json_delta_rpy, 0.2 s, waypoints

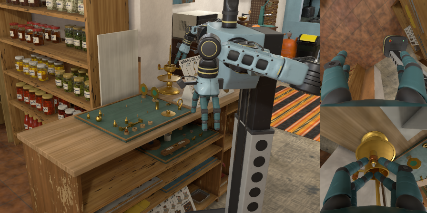R 91 -768 196, 35 -6 -93, 21 98 2, 20, tips 19 -18 130, 19 18 131, -19 9 128, -19 -9 128. L 262 428 336, 0 0 -100, 0 -100 0, 112, tips 19 66 131, 19 -66 131, -19 -66 131, -19 66 131. Base. Camera 552 1350 751, -15 -92 -37, -99 16 1

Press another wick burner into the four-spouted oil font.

{"right": {"position": {"x": -2.1, "y": -0.2, "z": 7.0}, "rotation": {"roll": 0.3, "pitch": 0.0, "yaw": 0.3}, "grip": 0.39, "thumb": {"thumb_x": 0.0, "thumb_y": -12.7, "thumb_z": 0.0}, "index": {"index_x": 0.0, "index_y": 12.6, "index_z": 0.0}, "middle": {"middle_x": 0.0, "middle_y": 18.4, "middle_z": 2.2}, "ring": {"ring_x": 0.0, "ring_y": -18.4, "ring_z": 2.2}}, "left": {"position": {"x": 0.0, "y": -0.4, "z": 0.1}}}
